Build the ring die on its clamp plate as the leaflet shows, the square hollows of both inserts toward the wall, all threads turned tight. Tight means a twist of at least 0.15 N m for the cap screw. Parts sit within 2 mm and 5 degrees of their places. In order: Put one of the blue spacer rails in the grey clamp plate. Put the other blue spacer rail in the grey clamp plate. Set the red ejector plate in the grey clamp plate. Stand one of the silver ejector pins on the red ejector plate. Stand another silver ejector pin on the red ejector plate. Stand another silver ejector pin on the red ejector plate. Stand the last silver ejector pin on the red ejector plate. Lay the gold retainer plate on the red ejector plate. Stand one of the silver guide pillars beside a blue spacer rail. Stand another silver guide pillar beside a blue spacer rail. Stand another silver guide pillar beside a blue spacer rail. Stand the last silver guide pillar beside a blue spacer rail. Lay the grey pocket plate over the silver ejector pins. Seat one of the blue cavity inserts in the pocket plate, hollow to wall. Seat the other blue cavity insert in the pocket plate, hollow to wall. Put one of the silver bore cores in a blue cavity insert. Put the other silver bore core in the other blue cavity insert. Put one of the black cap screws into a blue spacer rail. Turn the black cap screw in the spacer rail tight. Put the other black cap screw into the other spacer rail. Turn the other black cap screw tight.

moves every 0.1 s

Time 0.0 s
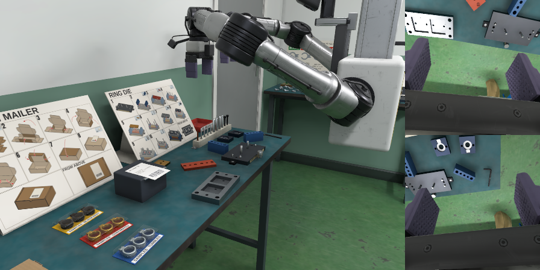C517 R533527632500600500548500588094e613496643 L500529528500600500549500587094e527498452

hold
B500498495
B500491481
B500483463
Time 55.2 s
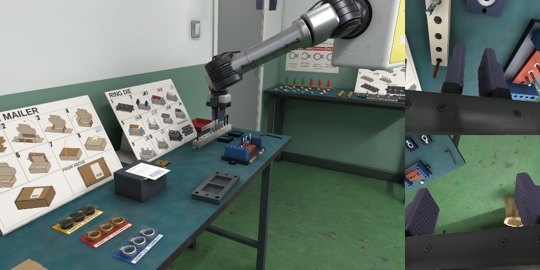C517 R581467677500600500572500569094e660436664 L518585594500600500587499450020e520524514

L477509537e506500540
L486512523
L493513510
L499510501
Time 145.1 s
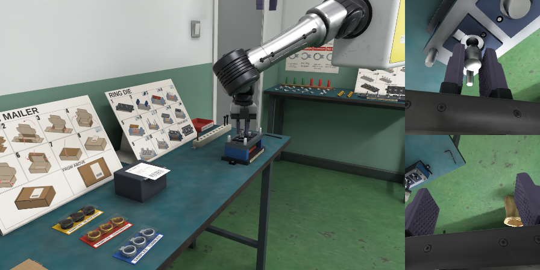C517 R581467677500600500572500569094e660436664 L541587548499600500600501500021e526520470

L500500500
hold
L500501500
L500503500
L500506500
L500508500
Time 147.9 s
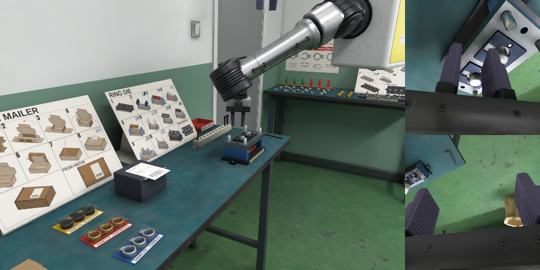C517 R581467677500600500572500569094e660436664 L538584570500600500599500487027e523528490

L493501555500509500500
L493502556500510500500
L493502556500510501500
L493501555500509501500
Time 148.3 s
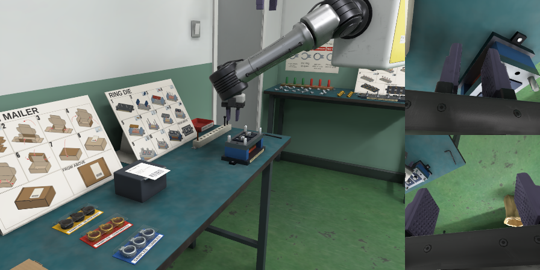C517 R581467677500600500572500569094e660436664 L535585593500600500596500473027e524532512

L493501555501509500500
L493502555501509500500
L493502556501509501500
L493503555500509501500
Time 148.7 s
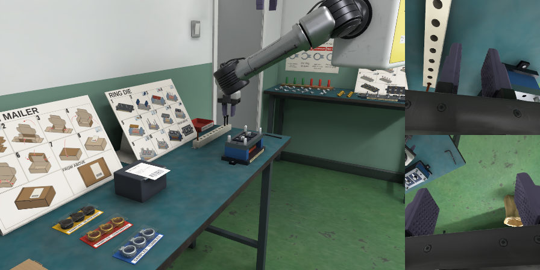C517 R581467677500600500572500569094e660436664 L532586616500600500592500461027e529531535

L493505552500509500500
L494507545501508500500
L496509531501505501500
L497510517501503501500
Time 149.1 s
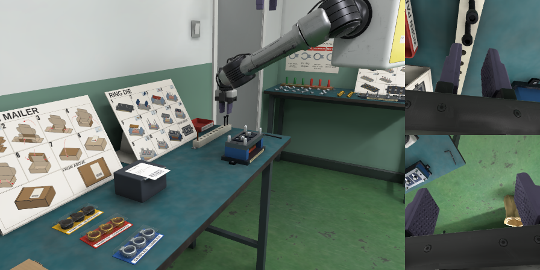C517 R581467677500600500572500569094e660436664 L530588635500600500587499451027e537528554

L498507506
hold
hold
hold
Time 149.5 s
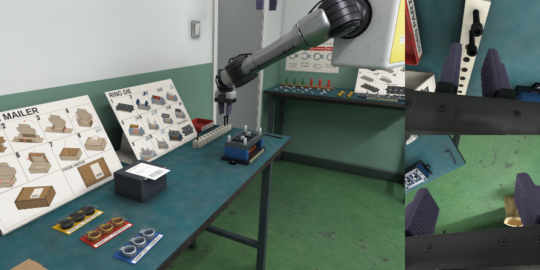C517 R581467677500600500572500569094e660436664 L530590636500600500587500450027e539528556

L499505500
L499509500
L500510500
L500509500
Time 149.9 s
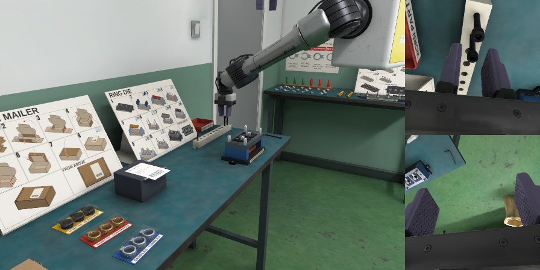C517 R581467677500600500572500569094e660436664 L530593636500600500587500450027e540529557

L499506499
hold
L500500500
L500500500500500500473
hold
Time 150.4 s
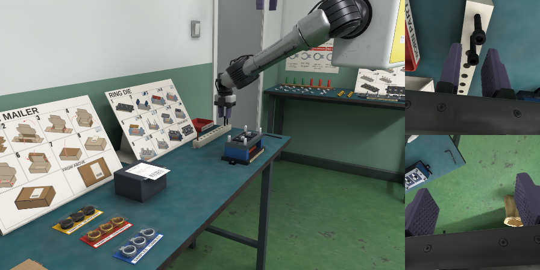C517 R581467677500600500572500569094e660436664 L529594636500600500587500450027e540530557

L500501500
hold
hold
hold
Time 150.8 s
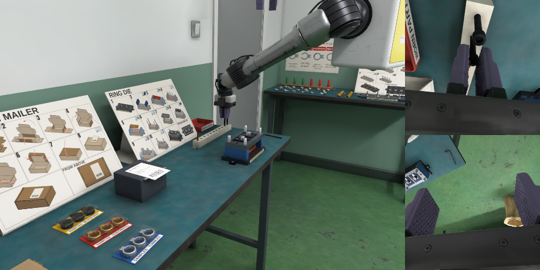C517 R581467677500600500572500569094e660436664 L529594636500600500587500450012e541530557

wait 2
L500493500
L500486500
L500478499500499500500
L500474495500495500500e486490492
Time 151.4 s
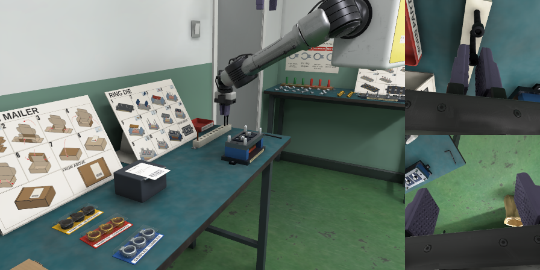C517 R581467677500600500572500569094e660436664 L529591636500600500587500450012e539529556

L501475483500483500500
L501480469499470500500
L503488455499458499500
L504491448500451499500
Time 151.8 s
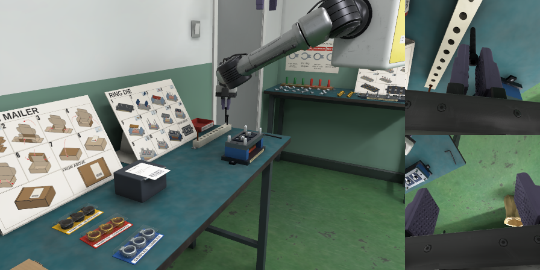C517 R581467677500600500572500569094e660436664 L530580625500600500599500487012e531529543

L503493444500446500500
L503493443500445500500
L503494443500445499500
L504495443499445499500e498510445
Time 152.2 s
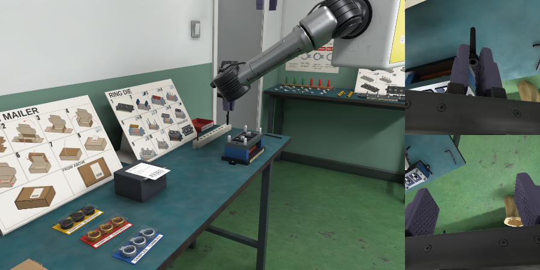C517 R581467677500600500572500569094e660436664 L532577602500600501580500560012e528536520

L503495444499445499500
L503495444499445500500
L503495443500445500500
L504495443500445500500
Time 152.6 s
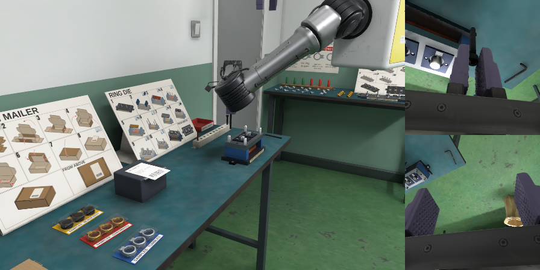C517 R581467677500600500572500569094e660436664 L533575581500600500524500597012e529538497

L503494443500446500500
L503494444499446500500
L503495445499446499500
L504497447500448499500e512480446
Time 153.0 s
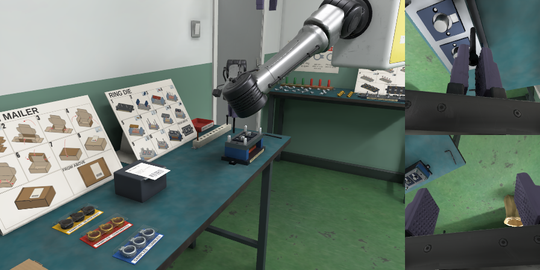C517 R581467677500600500572500569094e660436664 L534573555500600500441500581012e534536474

L503499454500456500500e510477453
L502502464499465500500e508479464
L501505477499476500500e507487477
L501506487500486500500
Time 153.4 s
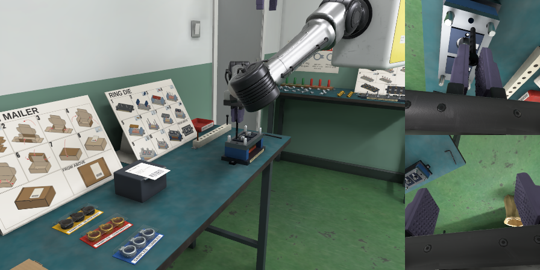C517 R581467677500600500572500569094e660436664 L535573540500600500408500540012e538527458

L500505495
L500502498500498500500
hold
hold
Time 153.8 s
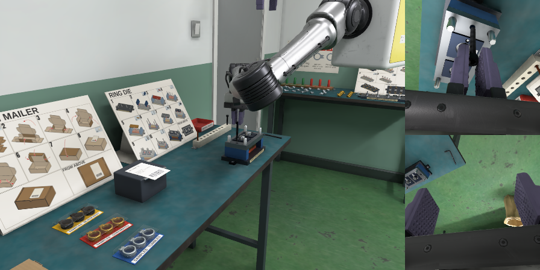C517 R581467677500600500572500569094e660436664 L535574538500600500406500535012e538527456

L500503501
L501506501
L501510501
L500512500
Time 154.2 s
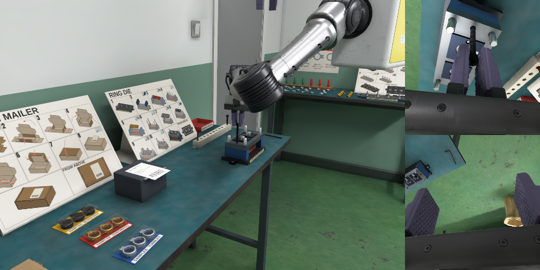C517 R581467677500600500572500569094e660436664 L536576538500600500406500535012e539528457

L500516500
L500520500
L500522500
L500521500
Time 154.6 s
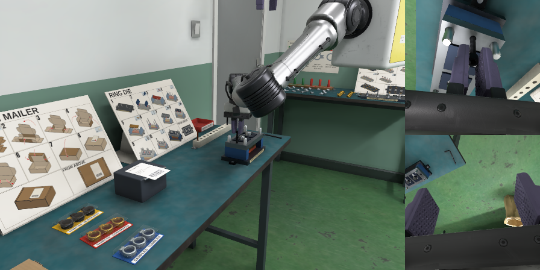C517 R581467677500600500572500569094e660436664 L536583538500600500406500535012e541532457

L500518500
L500515500
L500511500
L500508500
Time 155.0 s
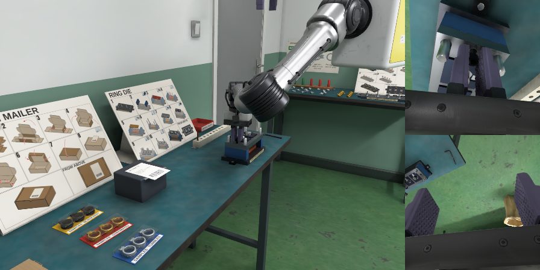C517 R581467677500600500572500569094e660436664 L536591538500600500406500535012e543534458

hold
hold
hold
L500501499500512500500
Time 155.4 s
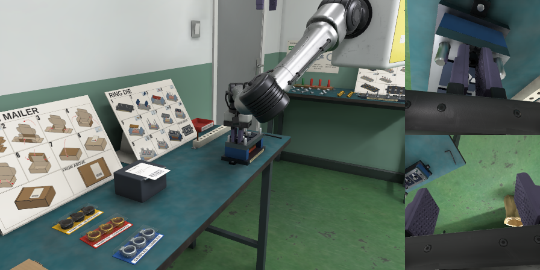C517 R581467677500600500572500569094e660436664 L535592538500600500407500536012e543535458

L500501498500525500500
L500501498500540500500
L500501498500551500500
L499501499500558500500
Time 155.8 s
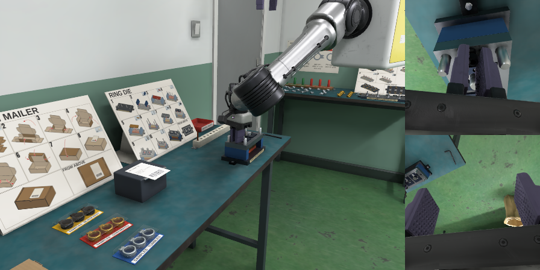C517 R581467677500600500572500569094e660436664 L536592538500600500436500577012e540530458

L499501499500559500500
L499501499500559500500
L499501499500559500500
L499501499500558500500
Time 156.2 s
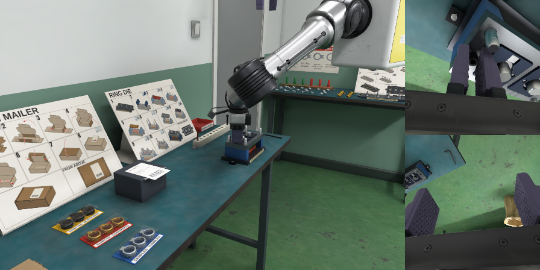C517 R581467677500600500572500569094e660436664 L536592538500600500525500597012e536525459

L499501500500558500500
L499501500500559500500
L499501500500559500500
L499501500500559500500
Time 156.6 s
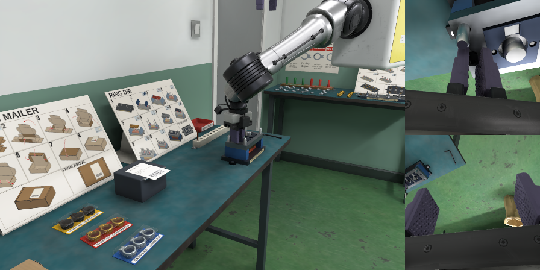C517 R581467677500600500572500569094e660436664 L536592538500600500588500547012e533522460

L499501500500559500500
L500501501500559500500
L500501501500559500500
L500501501500559500500
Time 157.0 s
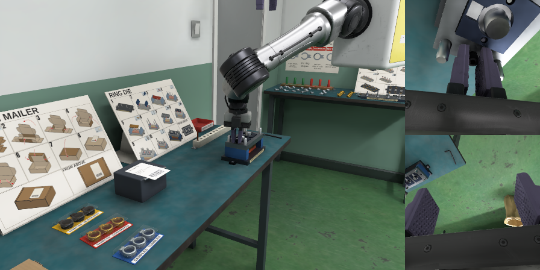C517 R580467677500600500572500569094e660436664 L535592538500600500594500465012e530519461

L500501501500558500500
L501501501500558500500
L501501500500558500500
L501501500500559500500
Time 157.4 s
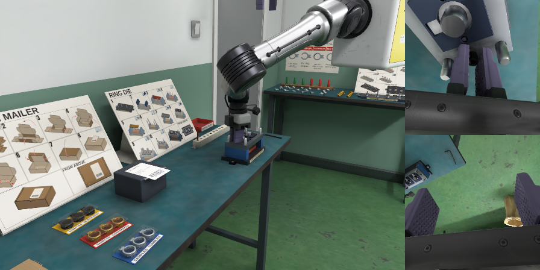C517 R580467677500600500572500569094e660436664 L535592538499600500537500407012e529516462

L501501500500558500500
L501501500500558499500
L502501500500558499500
L502501499500559500500
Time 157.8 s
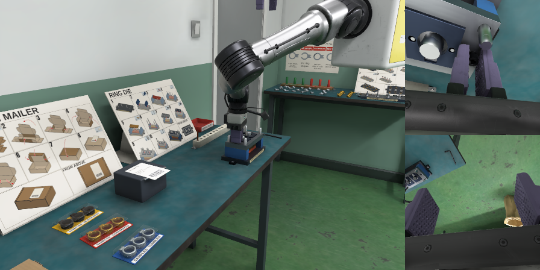C517 R580467677500600500572500569094e660436664 L535592538500600500456500410012e527514463

L501501499500558500500
L501501499499558500500
L501501498499556500500
L501501498500547500500
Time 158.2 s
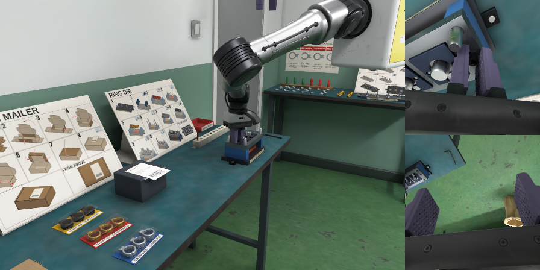C517 R581467677500600500572500569094e660436664 L535592539500600500405500470012e526513464

L501501498500534500500
L501501498499519500500
hold
hold
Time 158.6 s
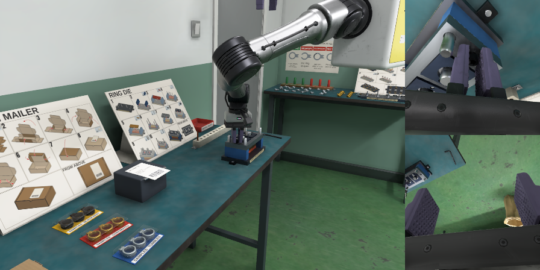C517 R580467677500600500572500569094e660436664 L535592539500600500400500493012e526512464

hold
L500501498500500500510
L500501498500499500507
L500501498499499500500
hold
L500495501500497500500
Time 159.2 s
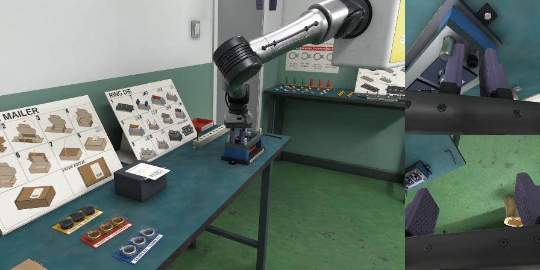C517 R581467677500600500572500569094e660436664 L535592538500600500400500493022e526512464

L500488501500493500500
L500484500500483500500
L499486500500471500500
L500491500500459500500
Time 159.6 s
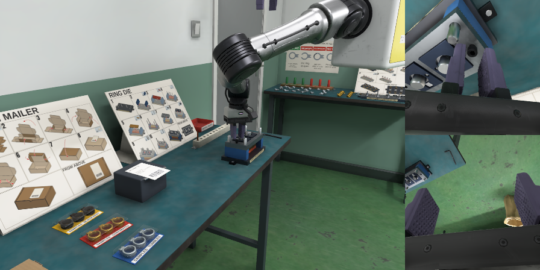C517 R581467677500600500572500569094e660436664 L535587538500600500405500470019e526510463

L501496500500450500500e500499499
L501499500500444500500
L499500500500442500500
L500500500500442500500
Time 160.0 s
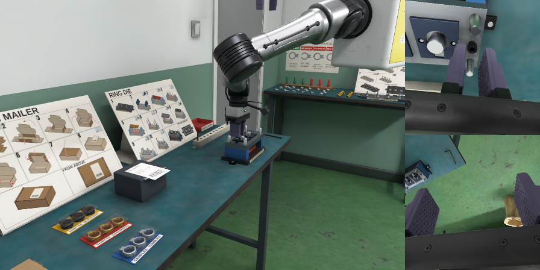C517 R581467677500600500572500569094e660436664 L535586538500600500452500412019e526510462

L500501500500442500500
L500500500500442500500
L500500500500442500500
L500500500500441500500
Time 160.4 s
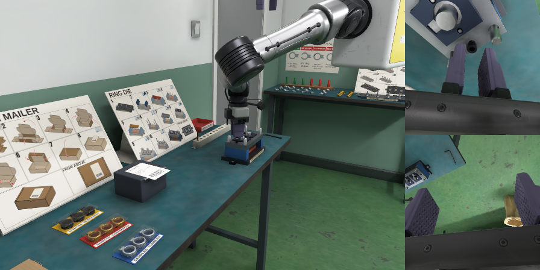C517 R581467677500600500572500569094e660436664 L535586538500600500533500406019e527512461

L500500500500441500500
L500500500500442501500
L500500500500442500500
L500501500500442500500
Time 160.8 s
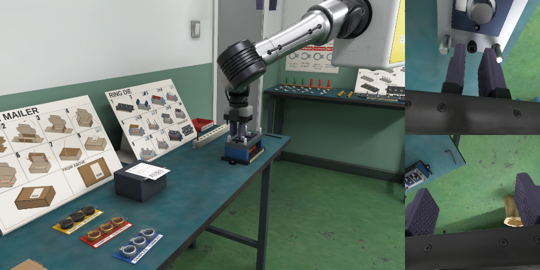C517 R581467677500600500572500569094e660436664 L536586538500600500592500461019e529514460

L500500500500442500500
L500500500500442500500e502503500
L500500500500442500500
L500500500500442500500
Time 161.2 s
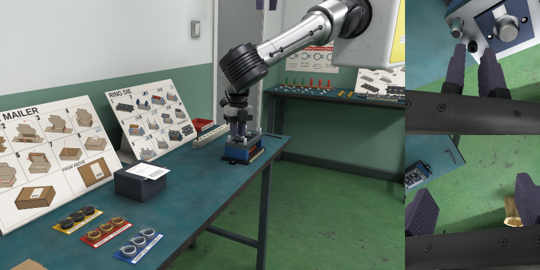C517 R581467677500600500572500569094e660436664 L535586538500600500595500533019e530516460

L500500500500442500500
L500500500500442500500
L500500500500442500500
L500500500500442500500
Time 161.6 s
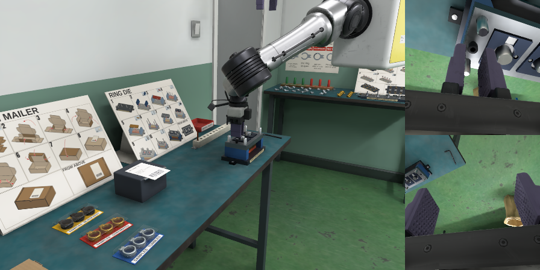C517 R581467677500600500572500569094e660436664 L535586538500600500539500592019e532519459

L500500500500442500500
L500500500500442500500
L500500500500441500500
L500501500500445500500e505508499
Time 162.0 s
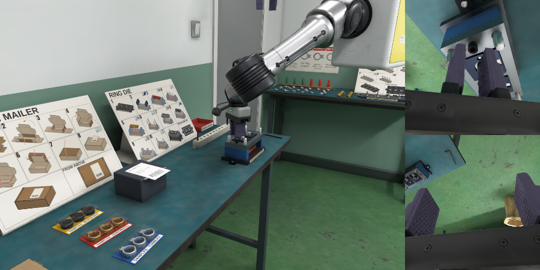C517 R581467677500600500572500569094e660436664 L535586538500600500449500586019e534523458

L500503500500453500500
L500506500500464501500
L500511500500476500500
L501513500500488500500
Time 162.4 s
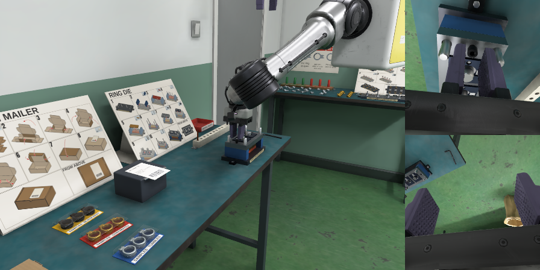C517 R581467677500600500572500569094e660436664 L535589538500600500412500547019e537526458

L500510500500496500500
L500506500500499500481
L500502500500500500500
hold
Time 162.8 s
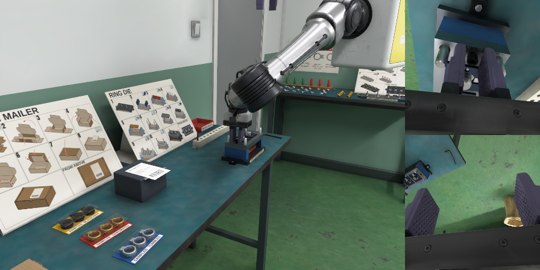C517 R581467677500600500572500569094e660436664 L535592538500600500410500543019e538528458

hold
hold
hold
L500500500500507500500
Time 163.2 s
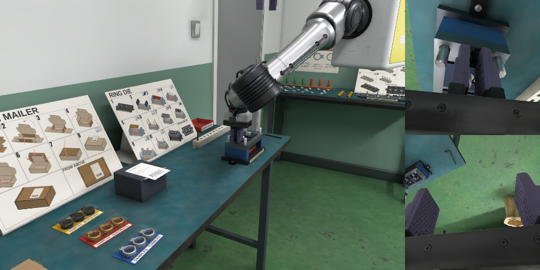C517 R581467677500600500572500569094e660436664 L535591538500600500410500544011e538528458

L500500500500518500500
L500500500500534500500
L500500500500549500500
L501500500500558500500
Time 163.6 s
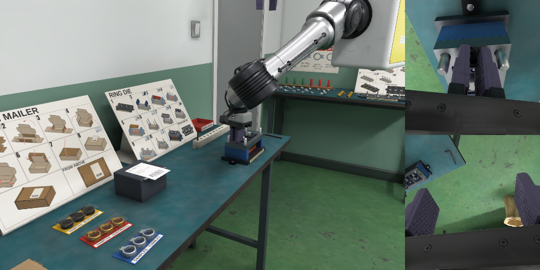C517 R581467677500600500572500569094e660436664 L535591538500600500438500579011e536526459

L501500500500561500500
L501500500500562500500
L501500500500562500500
L501500499500562500500
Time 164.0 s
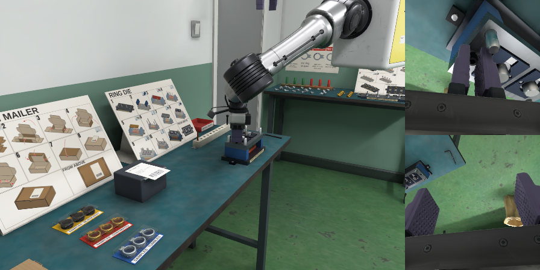C517 R580467677500600500572500569094e660436664 L535592538500600500510500599011e533522460

L501500499499562500500
L501500499499561500500
L501500499499561500500
L501500499499562499500
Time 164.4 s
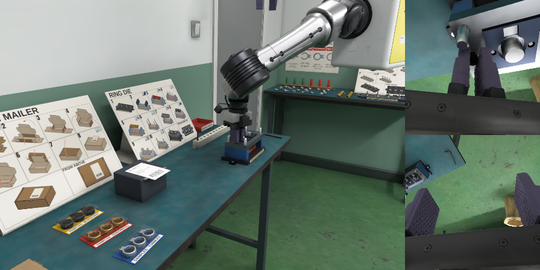C517 R581467677500600500572500569094e660436664 L535592538499600500583500555011e530519461

L500500499499562499500e493491504
L500500499500562500500
L500500499500562500500
L500500499500561500500
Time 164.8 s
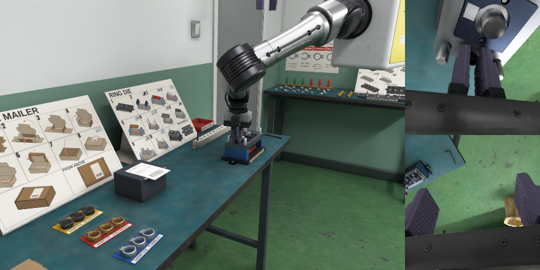C517 R581467677500600500572500569094e660436664 L535592538500600500592500460011e528516462

L500500499500562500500
L500500499500562500500
L500500499500562500500
L500500499500562500500
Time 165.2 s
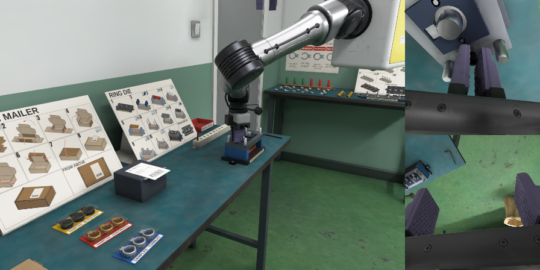C517 R581467677500600500572500569094e660436664 L535592538500600500527500404011e527514463

L500500499500562500500
L500500499500561500500
L500500499500562500500
L500500500500562500500
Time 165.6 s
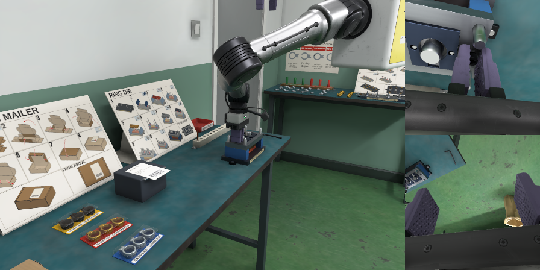C517 R581467677500600500572500569094e660436664 L535592538500600500442500418011e526512464

L500500500500562500500
L500500500500555500500
L500500500500543500500
L500500500500528500500
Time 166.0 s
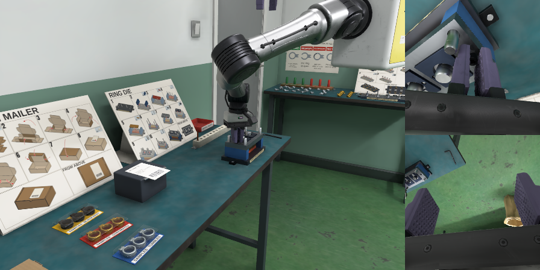C517 R581467677500600500572500569094e660436664 L535592538500600500403500476011e525511465

L500500500500513500500
hold
hold
L500500500500499500510
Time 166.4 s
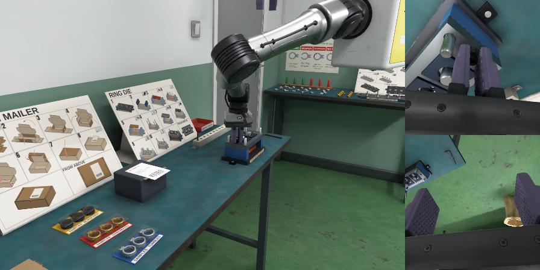C517 R581467677500600500572500569094e660436664 L535592538500600500400500493011e525511465

L500500500500499500508
L500500500500500500500
hold
hold
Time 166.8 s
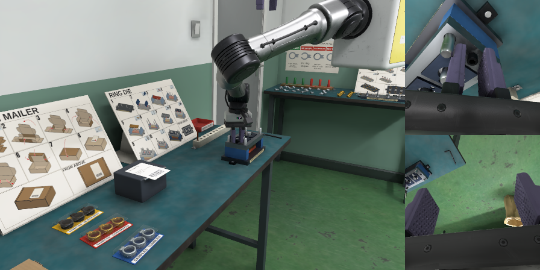C517 R581467677500600500572500569094e660436664 L535592538500600500400500493019e525511465

hold
L500499500500499500500
L500493500500495500500
L500487500500489500500
L500486500500476500500e499492498
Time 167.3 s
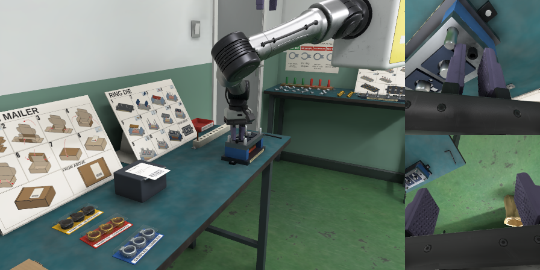C517 R581467677500600500572500569094e660436664 L535589538500600500401500486019e525509464

L500489500500463500500
L500494500500451500500
L500498500500444500500
L500500500500440500500
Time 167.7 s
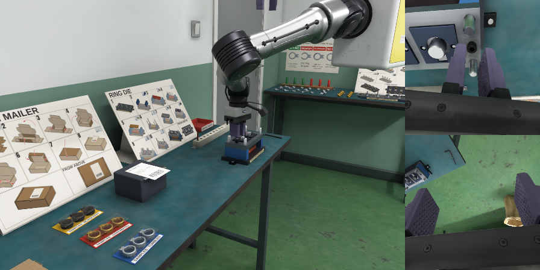C517 R581467677500600500572500569094e660436664 L535586538500600500438500421019e525508463

L500500500500439500500
L500500500500439500500
L500501500500439500500
L500500500500439500500
